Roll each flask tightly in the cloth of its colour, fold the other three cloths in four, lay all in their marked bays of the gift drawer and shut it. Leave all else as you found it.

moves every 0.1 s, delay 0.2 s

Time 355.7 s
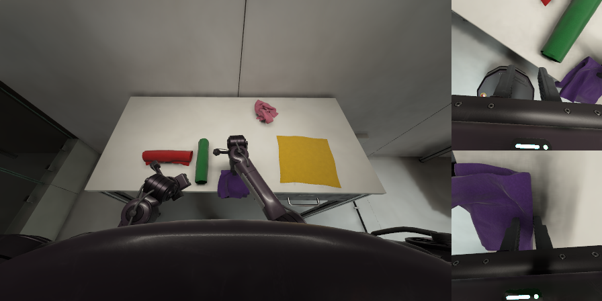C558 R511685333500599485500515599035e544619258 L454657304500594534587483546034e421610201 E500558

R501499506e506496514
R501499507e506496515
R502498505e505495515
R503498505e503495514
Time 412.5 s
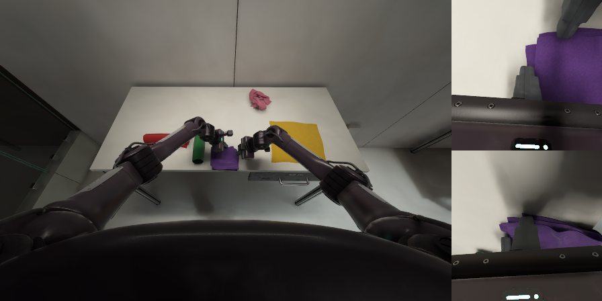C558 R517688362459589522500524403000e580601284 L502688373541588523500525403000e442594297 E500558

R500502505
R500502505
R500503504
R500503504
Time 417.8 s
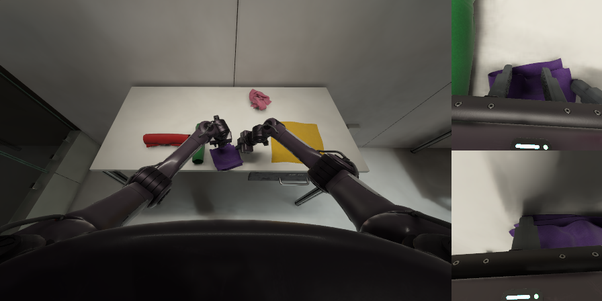C558 R516688370459589522500524403000e572597291 L493682373497596527599499513044e447605285 E500558

hold
hold
L499500500
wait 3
L500499499500499500500
L501499498500498500500
L503500498500497500500
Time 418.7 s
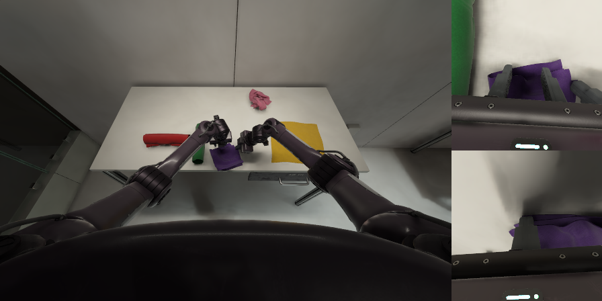C558 R516688370459589522500524403000e572597291 L493682373497596527599500513044e448605286 E500558

L503502498500495500500
L503503498501495500500
L503504497501495500500
L502505498500494501500
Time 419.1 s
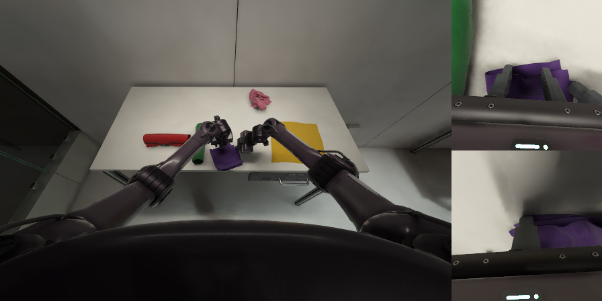C558 R516688370459589522500524403000e572597291 L494683373495596527598500519044e449605286 E500558

L500506499500495501500
L500506499500497500500
L500506498500498500500
L499504498
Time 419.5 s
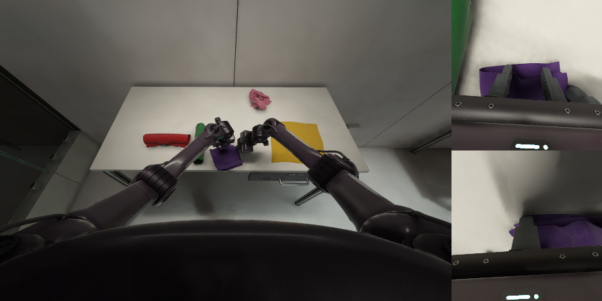C558 R516688370459589522500524403000e572597291 L495686372492596527596500527044e452604286 E500558

L499503499
hold
hold
hold
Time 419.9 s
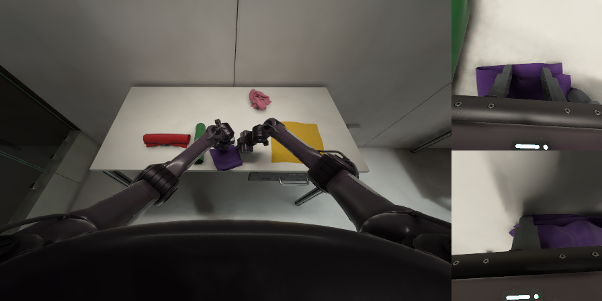C558 R516688370459589522500524403000e572597291 L495688372492596526596501528044e453604287 E500558

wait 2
L499501499
R501503498
L499501498
L499502498
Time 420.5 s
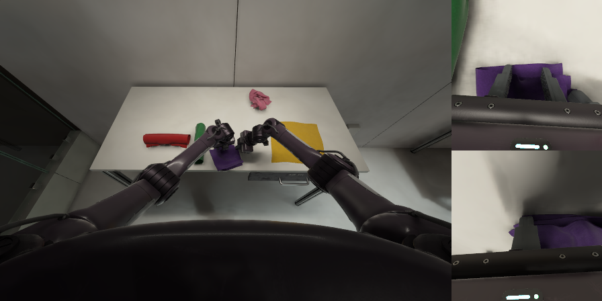C558 R516688371459589522500524403000e571597291 L495688372492596527596500528044e453603287 E500558

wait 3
R500502498
R500502499500500500500
R498502500500499502500
R497502502500499502500
R496502503500500502500
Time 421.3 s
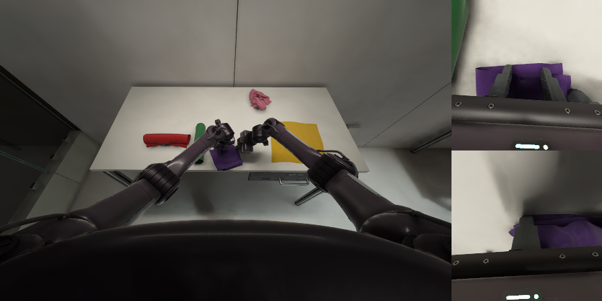C558 R516688371458588522500524403000e571597292 L495688373492596527596500528044e453603287 E500558

R496502502500499503500
R496502502500499503500
R496502502500499503500
R496502502500499503500
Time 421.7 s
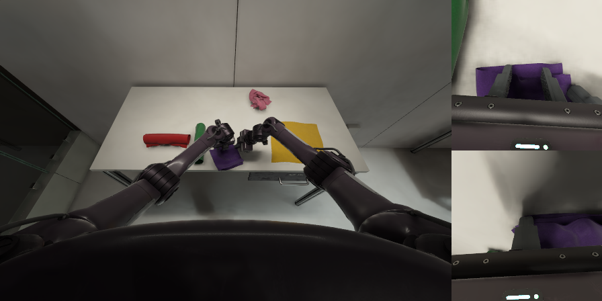C558 R514688373454586521500524403000e567596294 L495688373492596527596500528044e453603287 E500558

R496502501500500503500
R496502501500500503500
R496502501500499503500
R497502500500499502500
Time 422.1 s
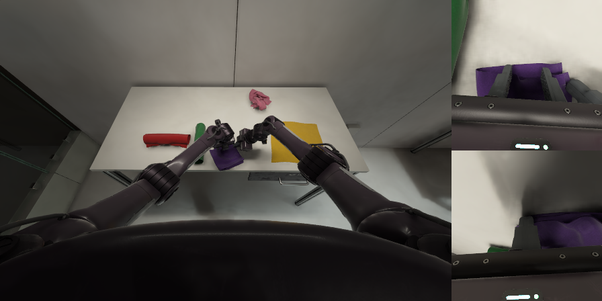C558 R513687375449584521500524403000e562593297 L495688373492596527596500528044e453603287 E500558

R497501499500500501500
R498501498500500501500
hold
hold
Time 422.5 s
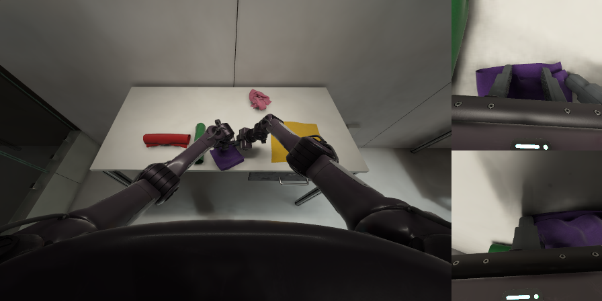C558 R511687377446582520500524403000e554588300 L495688373492596527596500528044e454603287 E500558

hold
hold
R500500495500500499532e509505497 L499499498500500500490
R502497495 L499496498500500500490
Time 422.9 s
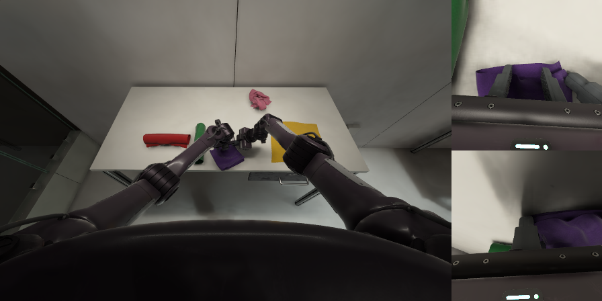C558 R511687377446581520500524403000e553588300 L495688373492596527596500528044e453603287 E500558

R505491494 L499490498500500500490
R506485494 L499484497
R509480493 L498479495500501499497
R511478491500500499500 L498476494500503499500
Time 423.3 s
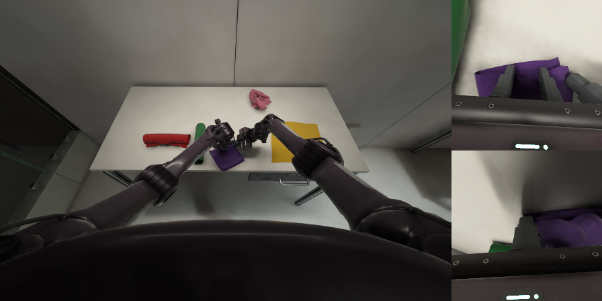C558 R513685375446582520500524403000e566593295 L495685372492596527596500528034e451605284 E500558

R512480491500501496500 L495477494499507500500
R512482491501502493500 L494480494499513500500
R513485492501502491500 L491483494499516500500
R514486491500502490500 L489484493500516500500
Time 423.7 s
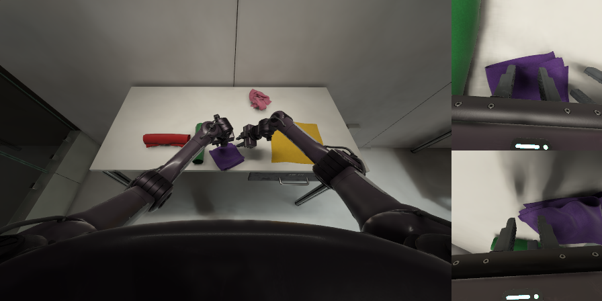C558 R518677373450584521500524403032e579595290 L494675370495596527598500520031e446608282 E500558

R514486489500502490500 L486484491500516500500
R515486488500502491500 L483485490499516500500
R516487488500502491500 L481487490499515500500
R517489488500502491500 L480489490499515500500
